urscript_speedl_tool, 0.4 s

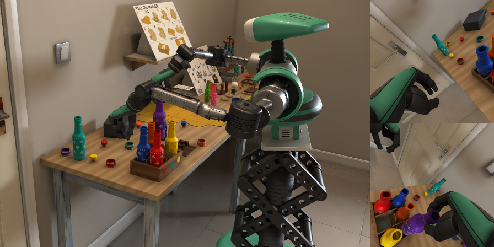R -80 537 1632, -1 100 -1, -98 -1 -19, 23, tips 15 27 124, 25 66 125, 7 64 126, -10 43 56, -22 42 51. L -186 580 1340, -1 100 0, 84 1 -55, 13, tips 15 -33 124, 24 -61 125, 6 -61 125, -10 -40 66, -21 -40 59. Base. Camera 822, 2 36 93, 100 -5 0

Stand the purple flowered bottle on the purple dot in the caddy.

speedl(in_tool([-0.002, -0.003, 0.156, 0.00, 0.00, 0.00]), a=5) # right
rq_move(233) # right
set_thumb([0.000, 0.000, 0.000]) # right
set_index([0.000, 0.000, 0.000]) # right
set_middle([0.000, 0.000, 0.000]) # right
set_ring([0.000, 0.000, 0.000]) # right
set_little([0.000, 0.000, 0.000]) # right
speedl(in_tool([0.000, 0.000, 0.000, 0.00, 0.00, 0.00]), a=5) # left
rq_move(221) # left
set_thumb([0.000, 0.000, 0.000]) # left
set_index([0.000, 0.000, 0.000]) # left
set_middle([0.000, 0.000, 0.000]) # left
set_ring([0.000, 0.000, 0.000]) # left
set_little([0.000, 0.000, 0.000]) # left
set_base([0.000, 0.000, 0.000])
